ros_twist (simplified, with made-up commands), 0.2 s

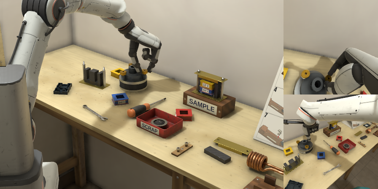R 644 -423 86, 1 0 -100, 24 -97 0, 9, tips 21 45 176, 22 86 178, 9 64 89, -14 61 79, -31 59 72. Base. Camera -1066 -263 799, 90 -8 -43, -8 -100 1

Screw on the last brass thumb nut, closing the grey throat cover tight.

twist: {linear: {x: 0.002, y: 0.002, z: -0.001}, angular: {x: -0.02, y: 0.00, z: 0.58}}
gripper: {position: 0.007}
thumb: {thumb_x: -0.007, thumb_y: -0.041, thumb_z: 0.009}
index: {index_x: -0.006, index_y: 0.046, index_z: 0.013}
middle: {middle_x: 0.000, middle_y: 0.000, middle_z: 0.000}
ring: {ring_x: 0.000, ring_y: 0.000, ring_z: 0.000}
little: {little_x: 0.000, little_y: 0.000, little_z: 0.000}
cmd_vel: {linear: {x: 0.000, y: 0.000}, angular: {z: 0.00}}
